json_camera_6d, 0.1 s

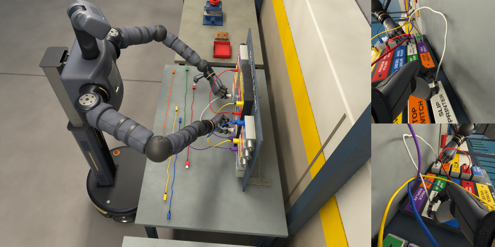R 214 29 1406, 82 41 40, 8 -78 63, 6, tips 15 32 124, 15 60 125, 7 45 63, -10 43 56, -22 41 51. L 241 -165 1643, 82 42 40, 9 -77 63, 6, tips 15 -32 124, 16 -60 125, 7 -45 63, -10 -42 56, -22 -41 51. Base. Camera 1260, 0 -62 -78
{"right": {"position": [0.214, 0.029, 1.406], "rotation": [-0.567, 0.483, 0.667, 0.078, -0.775, 0.627], "gripper": 0.006, "thumb": [0.015, 0.032, 0.124], "index": [0.015, 0.060, 0.125], "middle": [0.007, 0.045, 0.063], "ring": [-0.010, 0.043, 0.056], "little": [-0.022, 0.041, 0.051]}, "left": {"position": [0.241, -0.165, 1.643], "rotation": [-0.569, 0.481, 0.667, 0.087, -0.772, 0.630], "gripper": 0.006, "thumb": [0.015, -0.032, 0.124], "index": [0.016, -0.060, 0.125], "middle": [0.007, -0.045, 0.063], "ring": [-0.010, -0.042, 0.056], "little": [-0.022, -0.041, 0.051]}, "base": [0.000, 0.000, 0.000]}

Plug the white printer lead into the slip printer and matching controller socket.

{"right": {"position": [0.218, 0.030, 1.404], "rotation": [-0.569, 0.483, 0.666, 0.082, -0.772, 0.630], "gripper": 0.000, "thumb": [0.016, 0.048, 0.120], "index": [0.018, 0.045, 0.120], "middle": [0.007, 0.045, 0.063], "ring": [-0.010, 0.044, 0.056], "little": [-0.021, 0.041, 0.051]}, "left": {"position": [0.244, -0.166, 1.644], "rotation": [-0.569, 0.481, 0.667, 0.086, -0.772, 0.630], "gripper": 0.000, "thumb": [0.017, -0.047, 0.119], "index": [0.018, -0.047, 0.121], "middle": [0.007, -0.045, 0.063], "ring": [-0.010, -0.042, 0.057], "little": [-0.021, -0.041, 0.051]}, "base": [0.000, 0.000, 0.000]}
